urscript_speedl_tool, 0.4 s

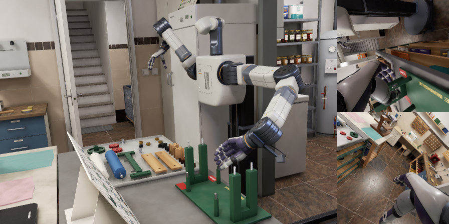R -82 122 2203, 0 100 0, -93 0 -36, 96, tips 15 -12 123, 21 106 124, 4 106 125, -13 107 122, -28 104 102. L 169 422 1020, -78 62 -2, -11 -17 -98, 33, tips 14 -23 124, 21 -74 125, 3 -68 125, -13 -69 122, -28 -71 110. Base. Camera 501, -1 20 98, 100 6 0

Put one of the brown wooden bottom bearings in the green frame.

speedl(in_tool([0.000, 0.000, 0.000, 0.00, 0.00, 0.00]), a=5) # right
rq_move(0) # right
set_thumb([0.000, 0.000, 0.000]) # right
set_index([0.000, 0.000, 0.000]) # right
set_middle([0.000, 0.000, 0.000]) # right
set_ring([0.000, 0.000, 0.000]) # right
set_little([0.000, 0.000, 0.000]) # right
speedl(in_tool([-0.128, 0.029, -0.113, 0.00, 0.00, 0.00]), a=5) # left
rq_move(160) # left
set_thumb([0.002, 0.002, 0.000]) # left
set_index([0.000, 0.000, 0.000]) # left
set_middle([0.002, -0.004, 0.000]) # left
set_ring([-0.002, -0.004, 0.000]) # left
set_little([0.000, -0.009, -0.002]) # left
set_base([0.000, 0.000, -0.002])
